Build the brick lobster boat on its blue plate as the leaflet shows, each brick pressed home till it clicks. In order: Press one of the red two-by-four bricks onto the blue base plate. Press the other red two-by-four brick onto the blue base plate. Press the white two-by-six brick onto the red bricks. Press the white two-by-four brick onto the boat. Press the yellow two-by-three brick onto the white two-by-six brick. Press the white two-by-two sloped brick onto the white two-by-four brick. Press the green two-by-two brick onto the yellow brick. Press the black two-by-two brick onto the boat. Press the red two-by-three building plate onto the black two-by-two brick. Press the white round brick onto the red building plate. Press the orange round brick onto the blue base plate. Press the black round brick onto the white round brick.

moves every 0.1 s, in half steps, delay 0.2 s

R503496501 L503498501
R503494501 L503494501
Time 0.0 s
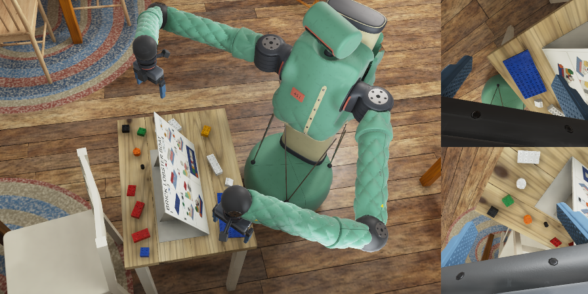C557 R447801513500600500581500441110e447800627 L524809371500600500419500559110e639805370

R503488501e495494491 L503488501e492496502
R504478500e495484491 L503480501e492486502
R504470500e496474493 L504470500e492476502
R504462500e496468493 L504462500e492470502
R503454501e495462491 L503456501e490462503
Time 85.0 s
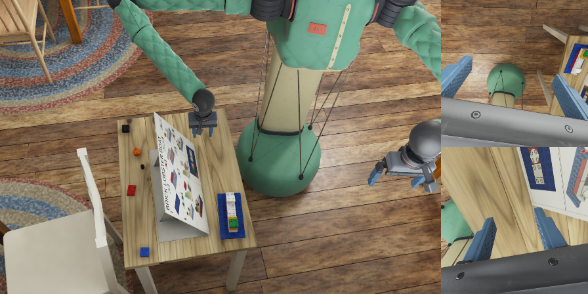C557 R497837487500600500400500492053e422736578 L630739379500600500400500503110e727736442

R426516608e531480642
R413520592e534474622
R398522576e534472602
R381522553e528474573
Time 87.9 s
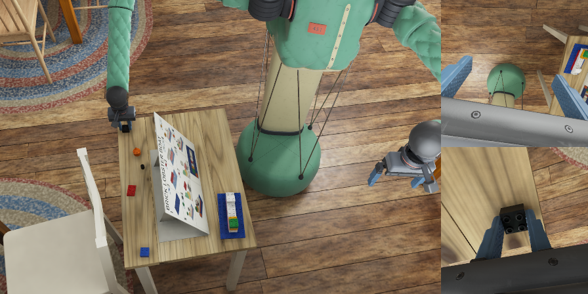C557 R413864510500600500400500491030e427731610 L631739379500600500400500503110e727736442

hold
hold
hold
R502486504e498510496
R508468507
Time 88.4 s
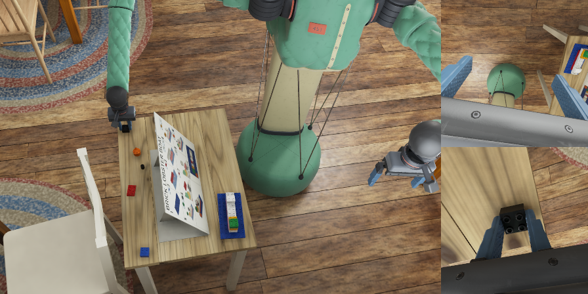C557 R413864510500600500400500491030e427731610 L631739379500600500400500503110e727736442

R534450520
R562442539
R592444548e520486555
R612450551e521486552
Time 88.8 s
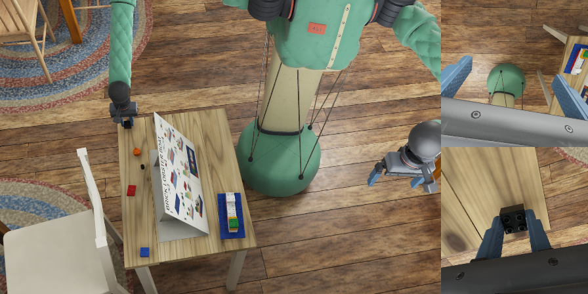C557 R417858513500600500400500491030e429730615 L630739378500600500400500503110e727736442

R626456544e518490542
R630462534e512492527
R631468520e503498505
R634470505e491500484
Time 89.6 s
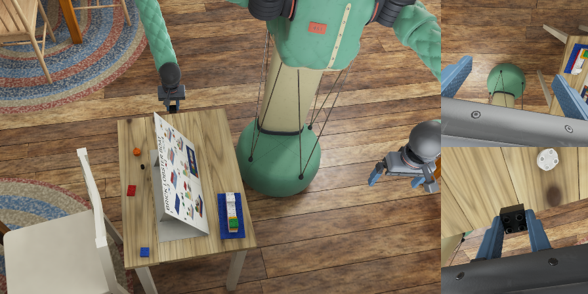C557 R469842521500600500400500491030e434726629 L631739379500600500400500503110e727736442

R602484406500502500500e454536334
R585488397e465536326
R573490388
R563490382
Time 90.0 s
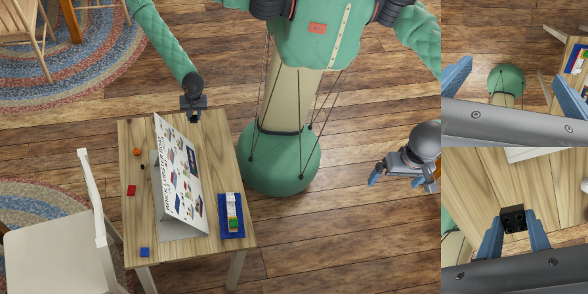C557 R493839501500600501400500492030e423735594 L630739378500600500400500503110e727736442

R558492376
R552496377
R544498376
R542498371e527504344
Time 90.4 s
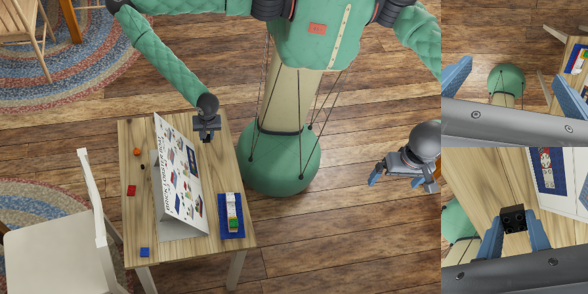C557 R504838478500600501400500492030e422737567 L630739378500600500400500503110e727736442

R541500369498502501500
R539500370
R542502371
R544504374e552504372
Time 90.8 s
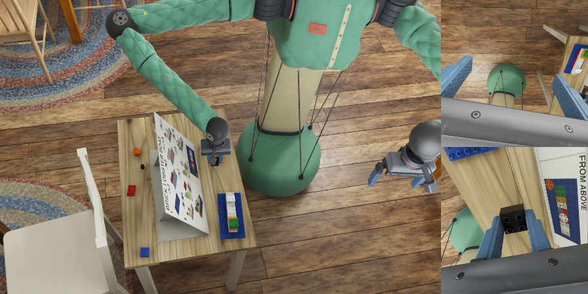C557 R512839450500600501400500493030e427738537 L631739378500600500400500503110e727735442

R547506381
R548508395
R544510417
R538512443499502498500
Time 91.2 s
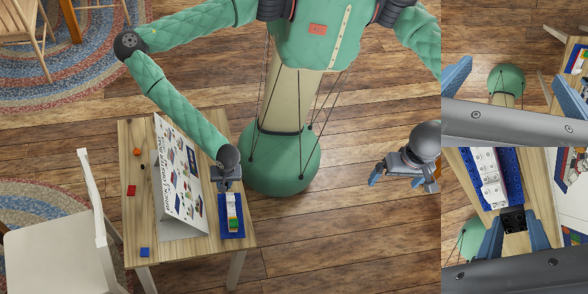C557 R521840424500600501400500493030e437740511 L631739378500600500400500503110e727735442

R526512468
R513512486
R504510498498500501500e515504478
R503506501
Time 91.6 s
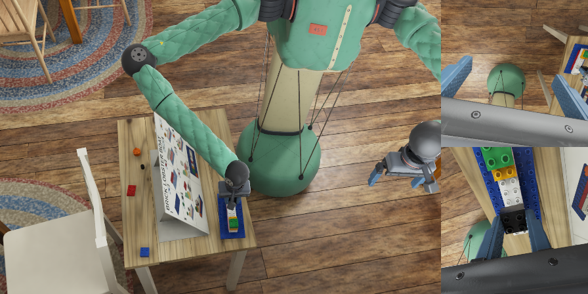C557 R528843413501600501400501494030e444742498 L631739378500600500400500503110e727735442

R503504501
hold
R502500504
R502500504
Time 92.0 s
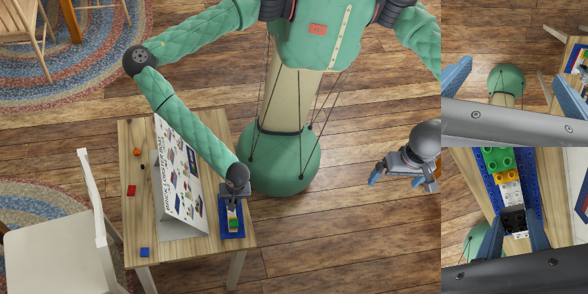C557 R528846412500600500400500493030e446742496 L631739379500600500400500503110e727735442

hold
hold
hold
R501506502
R500516504
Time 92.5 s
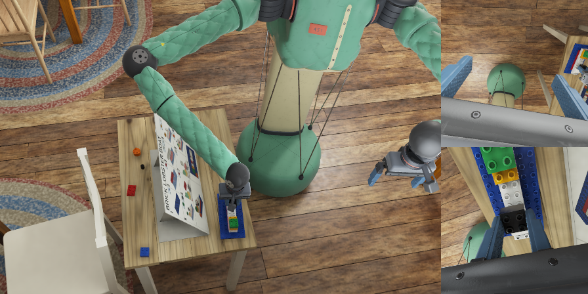C557 R528846412500600500400500493030e446743496 L631739379500600500400500503110e727735442

R500520504
R501518506
R502512504
R502506504
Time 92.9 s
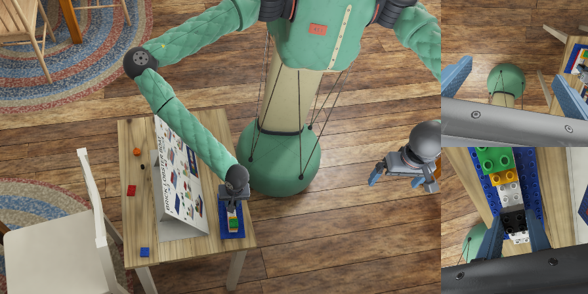C557 R528850413500600500400500493030e446744496 L631739378500600500400500503110e727735442

R502502504
R502504504
R501506502
R501506502
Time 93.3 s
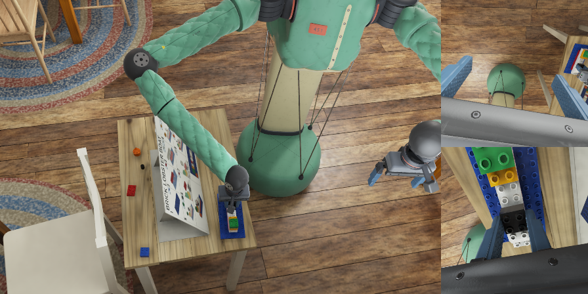C557 R528852413500600500400500494030e446745496 L631739379500600500400500503110e727735442

R501510502
R501514502
hold
hold
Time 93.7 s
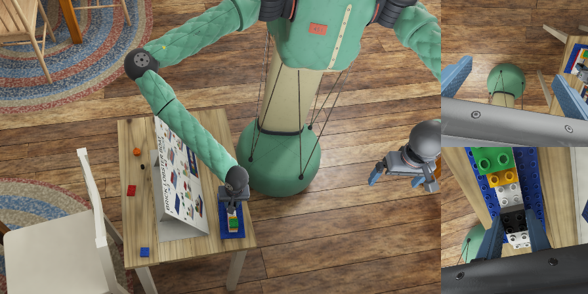C557 R528853413500600500400500493030e446746496 L631739379500600500400500503110e727735442

R501502502
R501498502500500500513
hold
hold
hold
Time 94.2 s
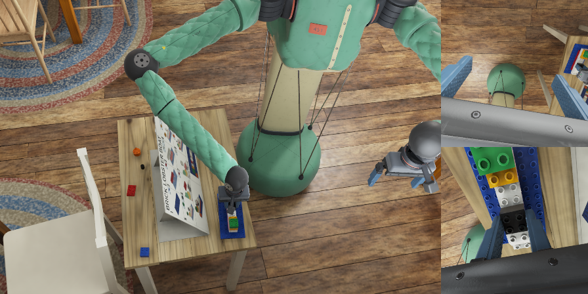C557 R528853413500600500400500493030e446746496 L630739378500600500400500503110e727735442

R502492504
R502480504
R501464502
R498436501
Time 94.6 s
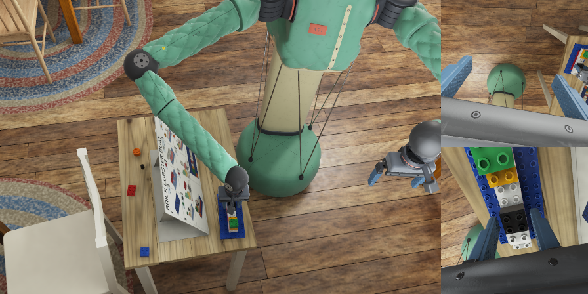C557 R528853413500600500400500493043e446746496 L631739378500600500400500503110e727735442

R492408502500502500510e494468506
R478388501e486458517
R458382502500504500500e479460529
R440382503501506502500e475464538
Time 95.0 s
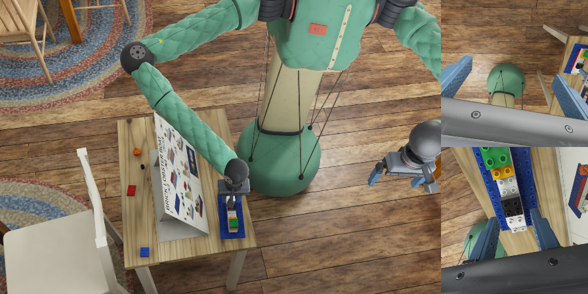C557 R526835413500600500400500494053e442738501 L630739378500600500400500503110e727735442

R427390503501506502500e474468544
R415398503500506500500e476472547
R410408505500506500500e476476549
R403414509
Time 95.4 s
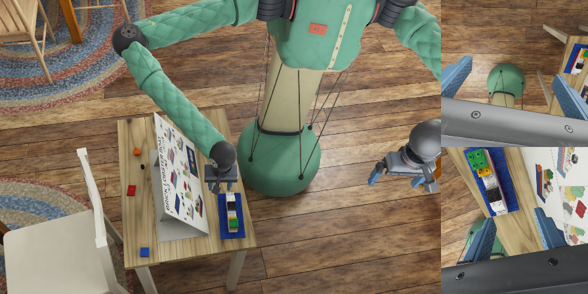C557 R510812413500600499400500499053e435731513 L630739379500600500400500503110e727735442

R399420511503504501500
R391428513501504502500
R387442518500504500500
R383454522e483496552
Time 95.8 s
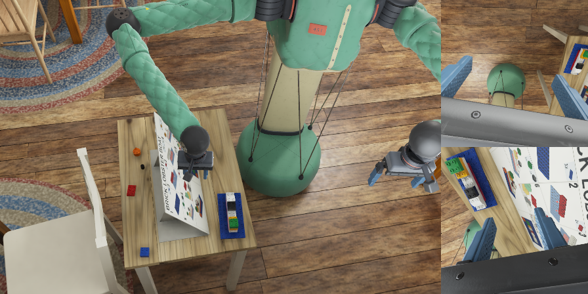C557 R491797415500600500400500501053e431728524 L630739379500600500400500503110e727735442

R380468526
R380490531501500502500
R381512537
R388536540
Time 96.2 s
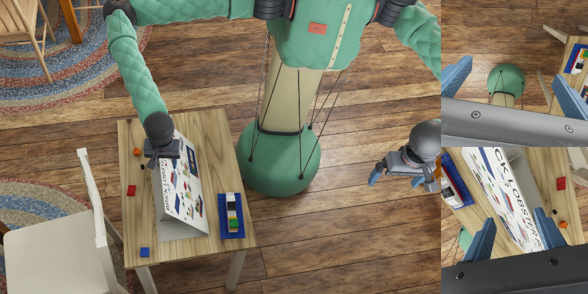C557 R462789421501600500400501503053e425728543 L631739379500600500400500503110e727735442

R399560541
R414584539
R432596534
R446610531
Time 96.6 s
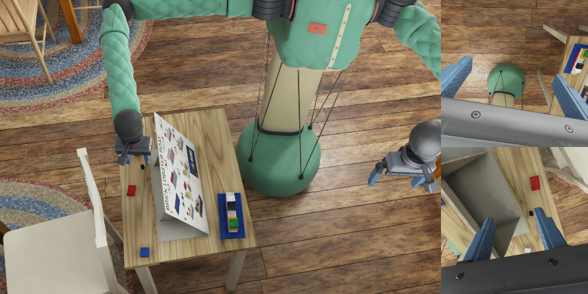C557 R442799428501600500400501503053e423731552 L630739379500600500400500503110e727735442

R461614525
R471620522
R480618518e503514464
R489614513e507514453
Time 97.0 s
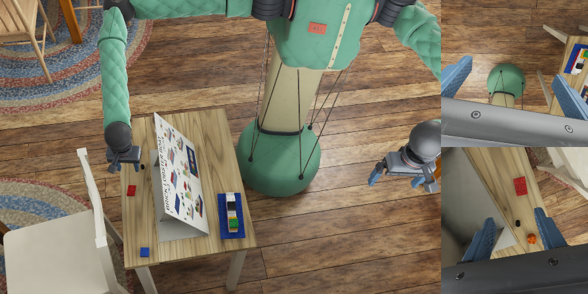C557 R431824434500600501400500503053e423734557 L631739379500600500400500503110e727735442

R493600508e508518452
R497582506e508516452
R500560504
R502540504
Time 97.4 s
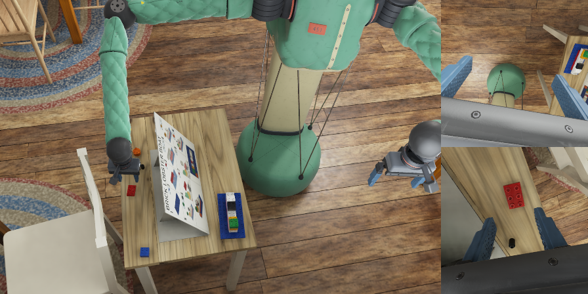C557 R427848436500600501400500503053e423737552 L630739378500600500400500503110e727736442

R503528505
R504510503
R501500502
hold
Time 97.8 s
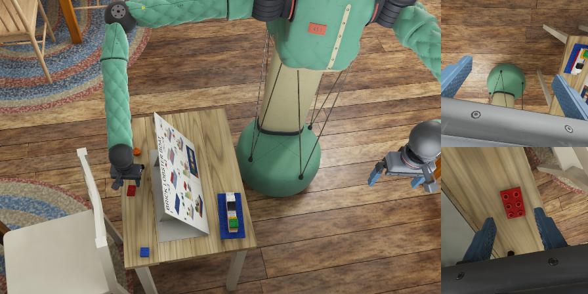C557 R428857436500600500400500503053e424739548 L630739379500600500400500503110e727735442

hold
R503506501
R503518501
R503526501
R501530502
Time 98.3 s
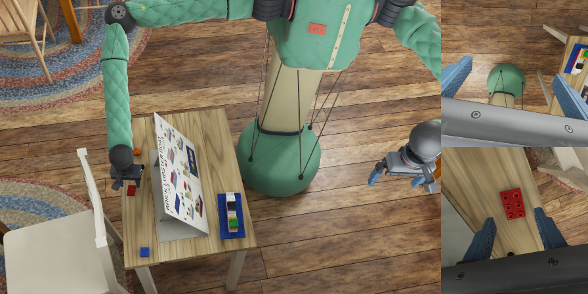C557 R428858436500600500400500503053e424740547 L631739379500600500400500503110e727736442

R502528504
R502522504
R502510504
hold
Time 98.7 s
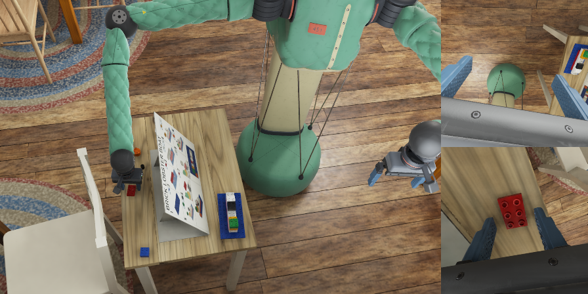C557 R428865436500600500400500503053e425741544 L630739378500600500400500503110e727736442

hold
R503496501500500500460
R503496501500500500460
R501496502500500500460
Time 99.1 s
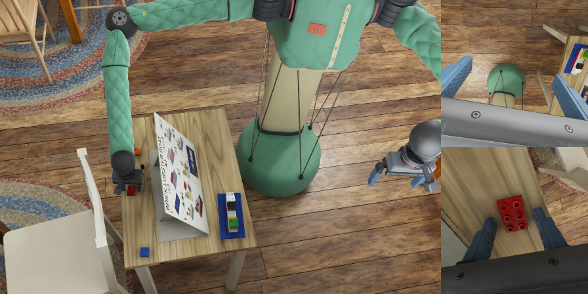C557 R428866436500600500400500503050e425742544 L631739379500600500400500503110e727735442

R501496502500500500469
hold
hold
hold
R502482504
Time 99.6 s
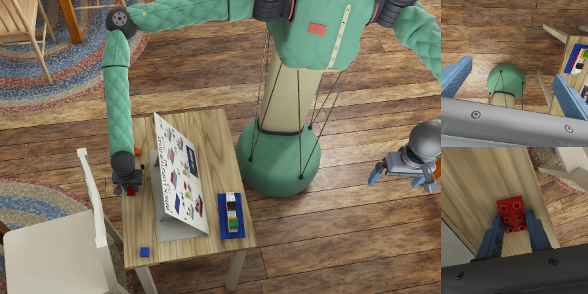C557 R428866436500600500400500503031e425742543 L630739379500600500400500503110e727735442

R502464504
R503434501
R504408495500498500500
R507386492500496500500
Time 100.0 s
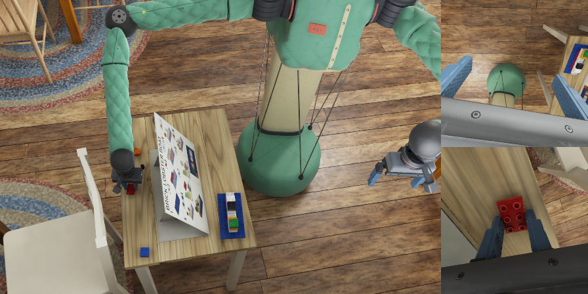C557 R428862436500600500400500503031e425741545 L630739378500600500400500503110e727735442

R511376487500494500500
R515372481500494500500e498480496
R522374474500494500500e502480483
R530372470
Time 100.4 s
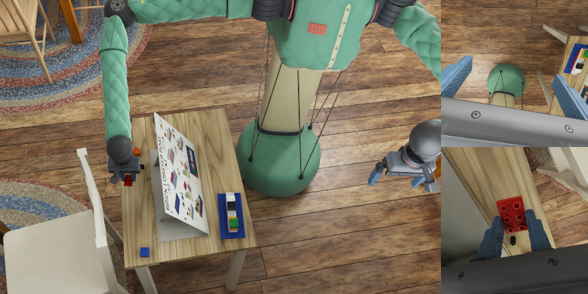C557 R429838434500600500400500500031e423737552 L631739379500600500400500503110e727736442

R538378468503496501500
R551384464500494500500
R565390460500494500500
R578406463
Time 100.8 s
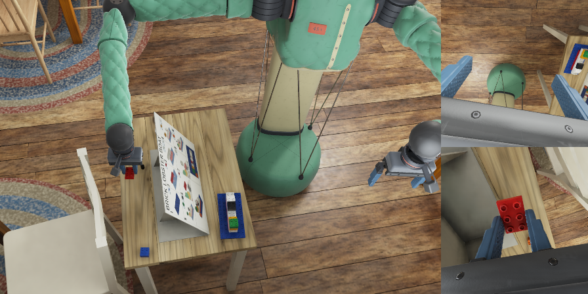C557 R436812426500600500400500496031e423733552 L631739378500600500400500503110e727735442

R592420464502498499500e517478430
R608440469e517480427
R620460474e518484429
R626486484e521486430
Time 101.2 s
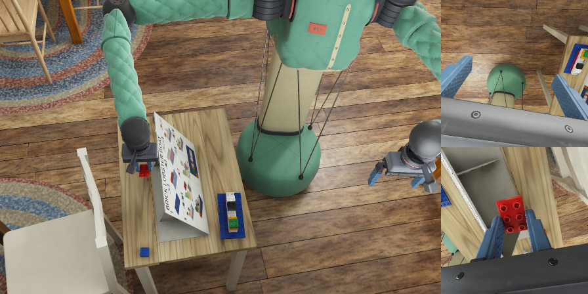C557 R456792417500600500400500494031e425729541 L631739378500600500400500503110e727735442

R631504491
R624520499
R624534502500500500500
R619550502
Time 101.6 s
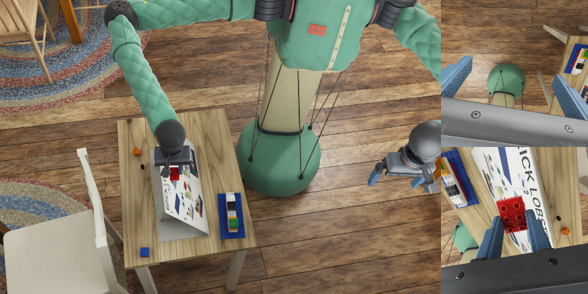C557 R479792414500600500400500494031e428727532 L631739378500600500400500503110e727736442

R615560502
R610570502e533512423
R603578501
R590584499
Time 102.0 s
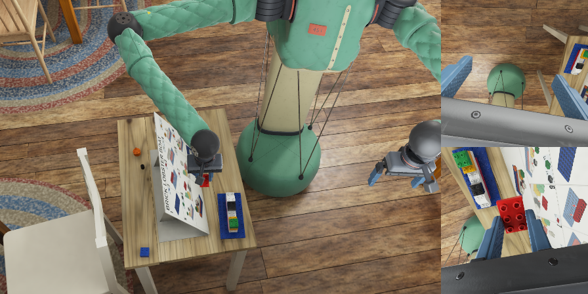C557 R507807414500600501400500494031e434729516 L631739379500600500400500503110e727736442

R583594498
R566596496
R548590497e538538441
R531576499e532530453
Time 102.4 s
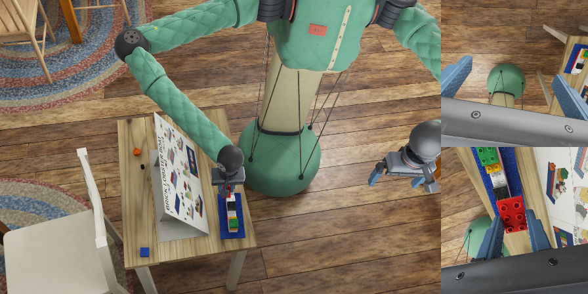C557 R523824413500600501400500494031e439733505 L631739378500600500400500503110e727736442

R518560499
R508542502
R504522503
R502512504
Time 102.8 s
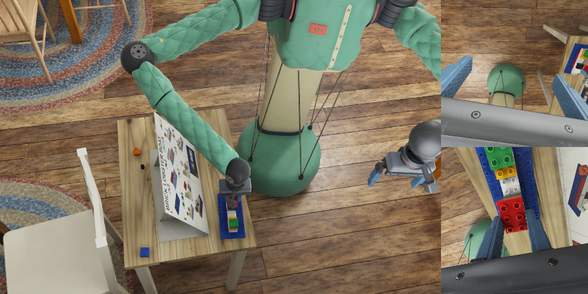C557 R528840413500600501400500494031e444739498 L631739379500600500400500503110e727735442

R501506502
R501502502
R501500502
R503500501
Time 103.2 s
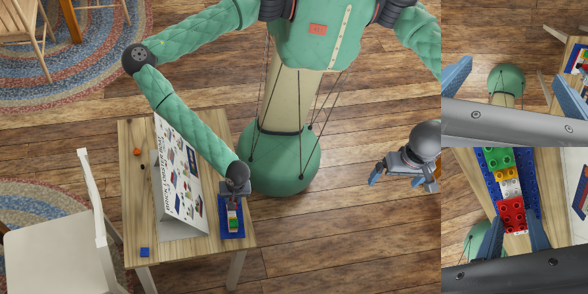C557 R528843413500600500400500494031e445741497 L631739379500600500400500503110e727735442

hold
R501498502
hold
hold
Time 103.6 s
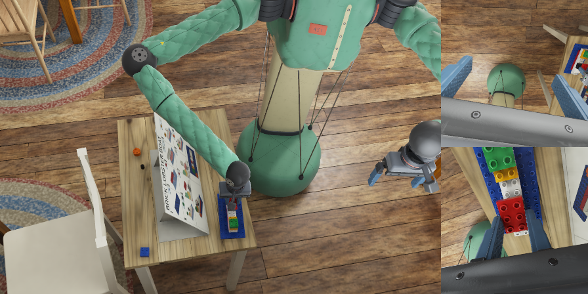C557 R528843413500600500400500494031e445742497 L631739378500600500400500503110e727735442

hold
R504506503
R504516503498498501500
R501520502
R501518502
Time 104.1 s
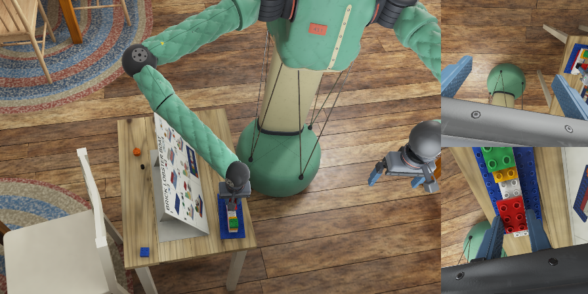C557 R528845413500600500400500493031e445743496 L631739379500600500400500503110e727735442

R502512504
R502506504
R501502502
R501504502
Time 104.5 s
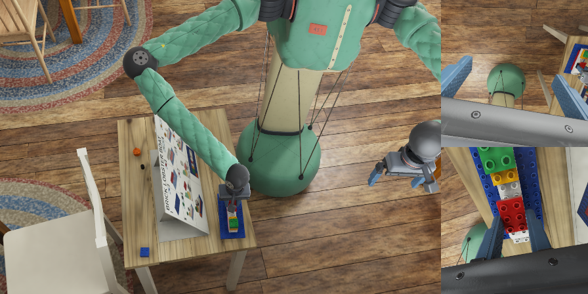C557 R528849413500600500400500493031e446744496 L630739378500600500400500503110e727735442

R503504501
R503506501
R501510502
R502512504
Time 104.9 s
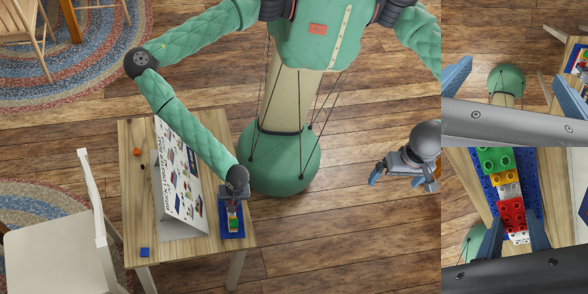C557 R528850413500600500400500493031e446745496 L631739379500600500400500503110e727735442

R502510504
hold
hold
R501504502
R501498502500500500513
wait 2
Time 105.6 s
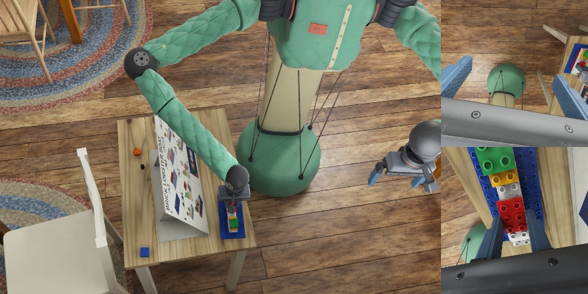C557 R528850413500600500400500493031e446745496 L631739379500600500400500503110e727735442

hold
R502492504
R502480504e506492490
R502462504
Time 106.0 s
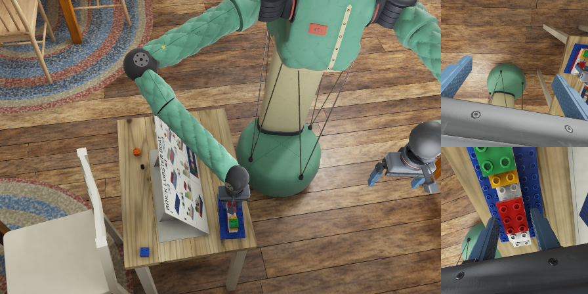C557 R528851412500600500400500493044e446745496 L630739378500600500400500503110e727735442

R503432501
R503404501500500500510
R502380504e494456506
R498370508500502500500
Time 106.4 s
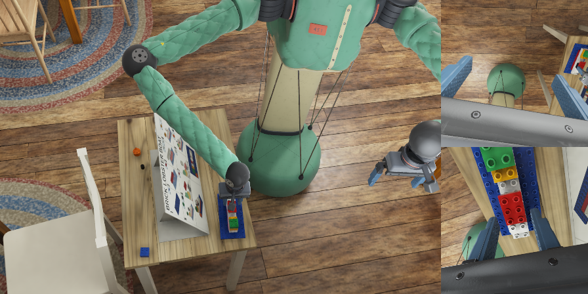C557 R528843413500600500400500493044e445741497 L631739378500600500400500503110e727735442

R492366511
R483368518
R470370528503502501500e479462536
R454380536e476462547
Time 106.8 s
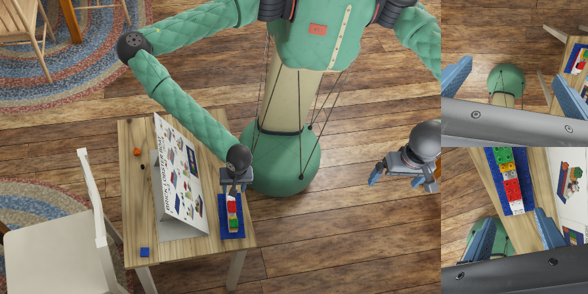C557 R527817414500600499400500494054e441732503 L631739379500600500400500503110e727735442

R431396541
R407418546500502500500
R386444541
R376472535e470510580
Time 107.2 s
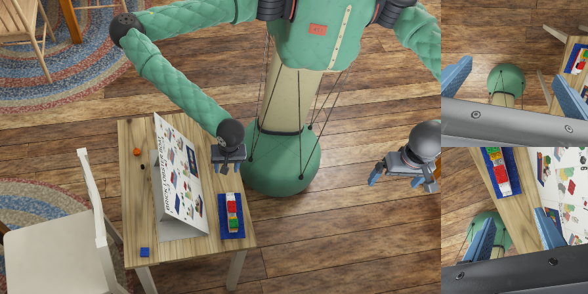C557 R515790422500600500400500495054e432724522 L631739379500600500400500503110e727736442

R373490525501502502500e478506569
R372504519
R370516516501502502500
R373522516
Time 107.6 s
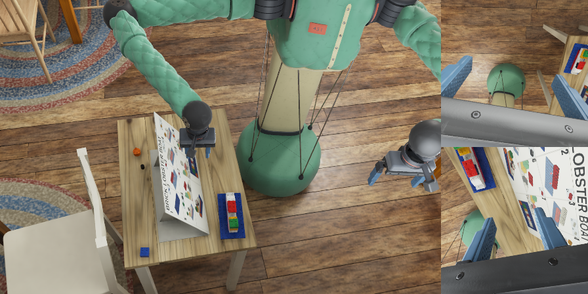C557 R492785428500600499400500496054e427726537 L630738379500600500400500503110e727735442

R375528517500502500500
R376534519500504500500
R376544524
R385550530
